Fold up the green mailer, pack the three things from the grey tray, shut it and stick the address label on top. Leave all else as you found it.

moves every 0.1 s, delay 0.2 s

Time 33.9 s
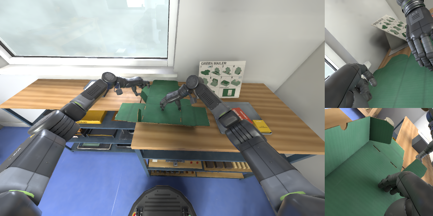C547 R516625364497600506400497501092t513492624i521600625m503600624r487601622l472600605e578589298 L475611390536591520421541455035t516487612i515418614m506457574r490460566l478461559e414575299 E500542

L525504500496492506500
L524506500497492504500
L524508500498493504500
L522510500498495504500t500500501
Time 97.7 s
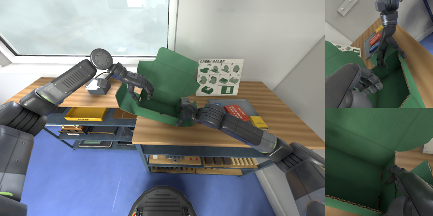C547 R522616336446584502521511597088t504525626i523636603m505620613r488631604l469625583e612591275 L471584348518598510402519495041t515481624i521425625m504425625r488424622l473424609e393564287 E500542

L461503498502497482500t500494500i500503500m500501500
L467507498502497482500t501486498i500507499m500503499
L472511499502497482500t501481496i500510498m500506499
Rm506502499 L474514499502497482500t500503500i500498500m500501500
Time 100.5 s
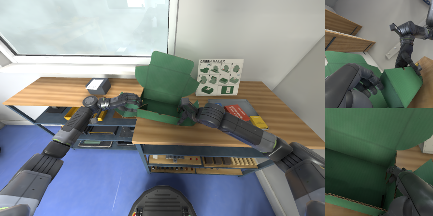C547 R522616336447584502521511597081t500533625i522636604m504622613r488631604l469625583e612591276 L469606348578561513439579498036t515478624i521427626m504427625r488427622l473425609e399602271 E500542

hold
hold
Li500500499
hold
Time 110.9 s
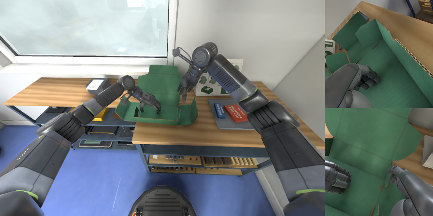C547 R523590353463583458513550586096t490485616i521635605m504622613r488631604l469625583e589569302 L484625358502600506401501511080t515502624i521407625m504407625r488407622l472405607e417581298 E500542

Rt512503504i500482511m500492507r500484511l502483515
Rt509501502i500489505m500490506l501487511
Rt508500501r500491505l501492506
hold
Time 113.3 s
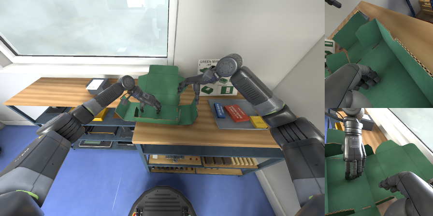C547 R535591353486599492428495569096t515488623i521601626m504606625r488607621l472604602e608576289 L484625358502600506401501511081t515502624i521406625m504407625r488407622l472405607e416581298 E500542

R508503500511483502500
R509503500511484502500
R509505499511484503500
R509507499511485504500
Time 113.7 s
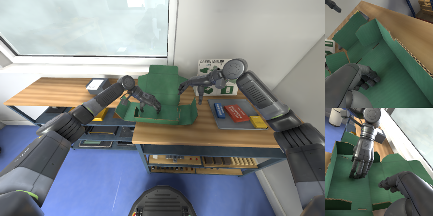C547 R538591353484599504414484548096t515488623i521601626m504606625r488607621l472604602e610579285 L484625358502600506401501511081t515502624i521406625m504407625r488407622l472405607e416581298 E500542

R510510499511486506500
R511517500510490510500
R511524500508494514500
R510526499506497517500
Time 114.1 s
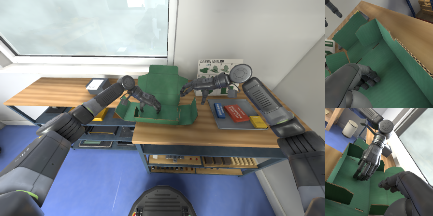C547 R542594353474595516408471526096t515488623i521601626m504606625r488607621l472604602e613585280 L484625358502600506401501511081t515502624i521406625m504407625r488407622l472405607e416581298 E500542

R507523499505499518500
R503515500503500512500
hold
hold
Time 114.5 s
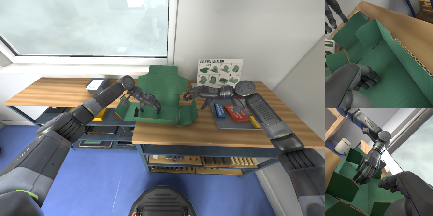C547 R545604353452585522417448519096t515488623i521601626m504606625r488607621l472604602e613595271 L484625358502600506401501511081t515502624i521406625m504407625r488407622l472405607e416581298 E500542

R499500501
hold
R500501501500500501500
R500507500501500507500
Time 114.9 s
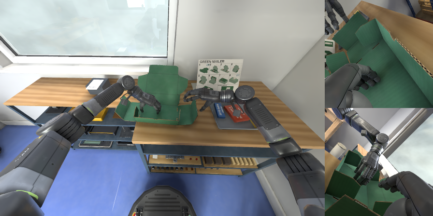C547 R545604353451584523417447519096t515488623i521601626m504606625r488607621l472604602e613595271 L484625358502600506401501511081t515502624i521406625m504407625r488407622l472405607e416581298 E500542

R501514500503499515500e493519488
R501519499504499519500
R499518500504499518500
R490517501502497511500
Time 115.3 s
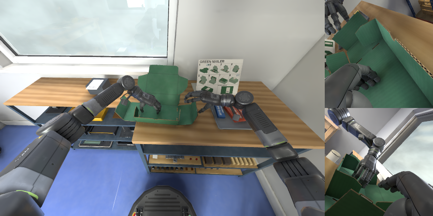C547 R545608353437574525428433516096t515488623i521601626m504606625r488607621l472604602e611602267 L484625358502600506401501511081t515502624i521406625m504407625r488407622l472405607e416581298 E500542

R480514502501496504500
R477508503500496501500
R480501502500497500500
R484490502499497499500
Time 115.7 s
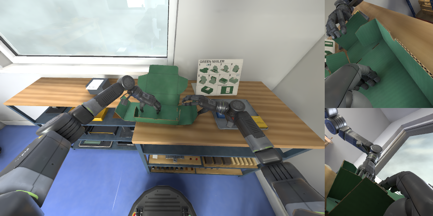C547 R539614353429566523435425511096t515488623i521601626m504606625r488607621l472604602e604608268 L484625358502600506401501511081t515502624i521406625m504407625r488407622l472405607e416581298 E500542

R486482501
R485479502500497500500
R482480502500497500500t500502501
R481483502500497500500
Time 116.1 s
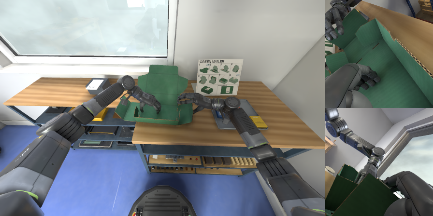C547 R533608353428567521434426509096t515486622i521601626m504606625r488607621l472604602e602606271 L484625358502600506401501511081t515502624i521406625m504407625r488407622l472405607e416581298 E500542

R481485502500498500500t501504502
R480488503e495496509
R478489503t501505502e494497509
R479492503e493498508
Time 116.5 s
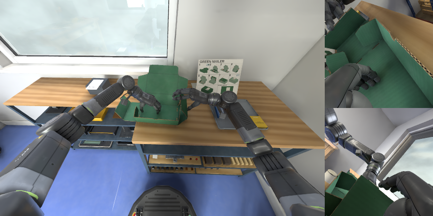C547 R525602353428567518433426507096t515486622i521601626m504606625r488607621l472604602e600604276 L484625358502600506401501511081t515502624i521406625m504407625r488407622l472405607e416581298 E500542

R481495503
R488498502t500505502
R496499501
R509502500t500506502
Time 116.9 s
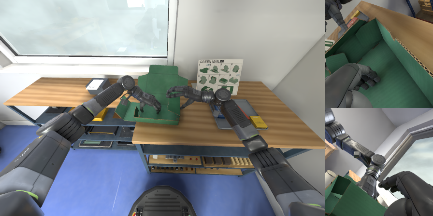C547 R519599354428567518433426507096t515486622i521601626m504606625r488607621l472604602e597604278 L484625358502600506401501511081t515502624i521406625m504407625r488407622l472405607e416581298 E500542

R519503499
R525500498499501497500
R525493498499501492500
R521479500498502487500t500501500
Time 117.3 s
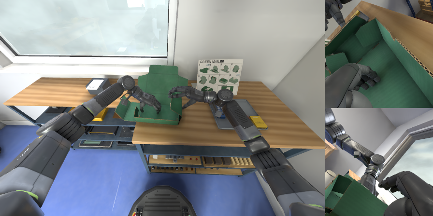C547 R525600353429568518432427507096t515490624i521601626m504606625r488607621l472604602e600603276 L484625358502600506401501511081t515502624i521406625m504407625r488407622l472405607e416581298 E500542

R515470501498503486500
R508476501499503490500t500497499
Rt500496499
hold
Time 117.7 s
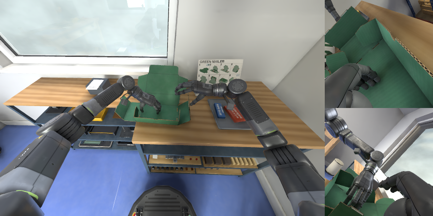C547 R532591353442579520422439511096t515491624i521601626m504606625r488607621l472604602e608594278 L484625358502600506401501511081t515502624i521406625m504407625r488407622l472405607e416581298 E500542

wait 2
L498510499
L499504499
L500498499
L500492499
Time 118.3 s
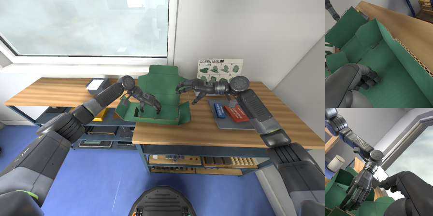C547 R532591353442579520421439511096t515488623i521601626m504606625r488607621l472604602e608593278 L484625358502600506401501511081t515502624i521406625m504407625r488407622l472405607e416581298 E500542

L500491498
R500498497 L499493498t499500500i500499500
hold
hold
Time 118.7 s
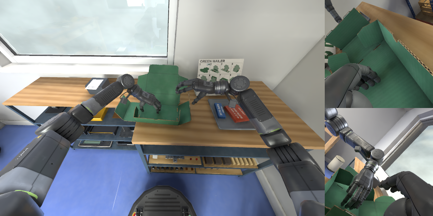C547 R532591353442579520421439512096t515488623i521601626m504606625r488607621l472604602e608593277 L484623357502600505401501511077t516499624i521407625m504407625r488407622l472405607e416580297 E500542

L500499499500499500500
hold
hold
hold
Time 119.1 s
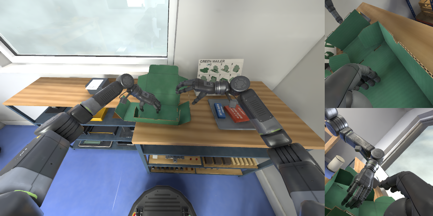C547 R533591352442579520421439512096t515488623i521601626m504606625r488607621l472604602e608593277 L484622357502600505400502510078t515499624i521407625m504407625r488407622l472405607e416580297 E500542

hold
L499500499
L498500499
hold
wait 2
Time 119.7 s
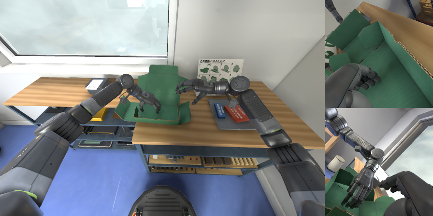C547 R532591352442579520421439512096t515488623i521601626m504606625r488607621l472604602e608593277 L483622357502600505400502510078t515499624i521407625m504407625r488407622l472405607e415580297 E500542

R497497499499500497500t500504501i500498500m500495500r500495500l500497502 L498477499
R494495500499499493500i500498500 L497456500e495478506
R493493500499499492500m500495500r500495500e500484512 L496445501499497499500
R493493499499499492500t499504501m500496500r500496500l500497502 L495452501497493499500
R494493499499500492500 L496464503495488499500
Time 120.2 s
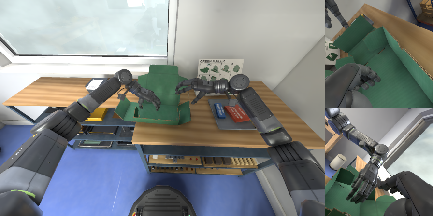C547 R531590353447583518418444511092t516491624i521596627m504602625r488603621l472602604e608590280 L483611357502600505400502510078t515499624i521407625m504407625r488407622l472405607e413573299 E500542

R493494499499500491500t500503500i500505498 L497477505493484498500
R493494500499499491500t500505501i500506499 L496486506492483497500
R492493500499499492500t500500499i500507498 L496490506493483497500
R492494500499499492500t500499500i500503499 L496492505493482498500
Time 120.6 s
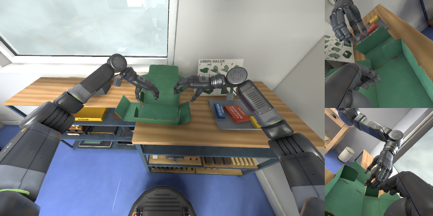C547 R529588353457589516412455512087t515495625i521596627m504599625r488599621l472599605e607584284 L481598359504600498400504491078t515499624i521407625m504407625r488407622l472405607e412569299 E500542

R492495499499500492500t500499500i500501500 L497493504493482498500
R491496499499500492500t500499500i500498500 L497494504493483498500
R490496500499499492500 L497496504493483498500
R489497501499499492500 L497497505493482497500
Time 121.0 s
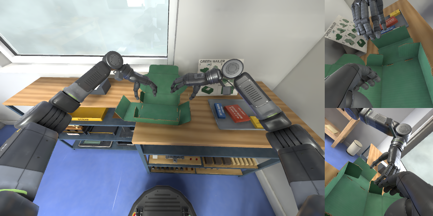C547 R526586353467593515407465512089t515495625i521601626m504599625r488599621l472599605e605580289 L480595361509599489406505466078t515499624i521407625m504407625r488407622l472405607e410568298 E500542

R488498501498499492500 L497498505493482497500
R486500500498500492500 L497498505493483498500
R485501500498500492500 L497498504493483498500e495496498
R483503501498499492500 L497498504493483498500
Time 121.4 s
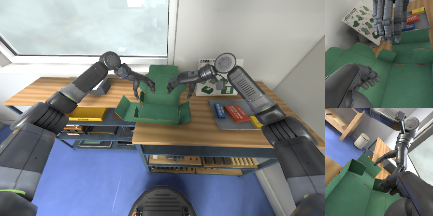C547 R522586353478597512403477511088t515495625i521599626m504599625r488599621l472599605e600575294 L479594363517597482418504443078t515499624i521407625m504407625r488407622l472405607e409568297 E500542

R481505502498499492500 L497498504493482498500
R480508502498499493500 L497499504493482498500
R480510502498499493500 L497499504493483497500
R483514501498499494500 L497499504493483497500
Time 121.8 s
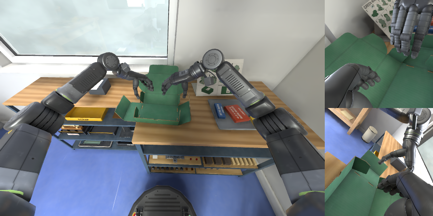C547 R515588354489599509401488511088t515495625i521599626m504599625r488599621l472599605e592572299 L479594365525594477435499424078t515499624i521407625m504407625r488407622l472405607e406567296 E500542

R486517500499500495500 L498499504493483498500
R491520500499500497500 L498499504493482498500
R494521500500500498500 L498499504493482498500
R497522500500500499500 L497499504493482498500
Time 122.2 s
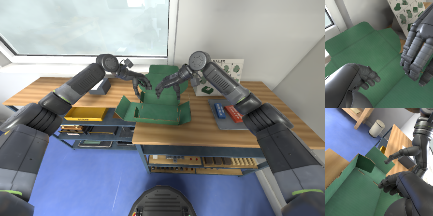C547 R509595355497600506401497510088t515495625i521599626m504599625r488599621l472599605e586573301 L478594367534591475455492411078t515499624i521407625m504407625r488407622l472405607e405567296 E500542

R499522499 L497499504493483498500
R500523499 L498499503493483498500e499495501
R501523499e502509497 L498499503493483498500
R501523499 L498498503493483498500
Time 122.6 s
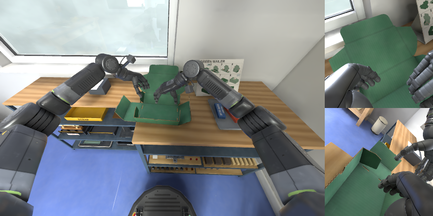C547 R508604355499600505401498510088t515495625i521599626m504599625r488599621l472599605e585577300 L477594369544587475479484404078t515499624i521407625m504407625r488407622l472405607e404566295 E500542

R501522499 L497499503493482497500
R500523499 L498499503493482497500
R500522499 L498499503493484498500
R500522499 L499498502496490499500
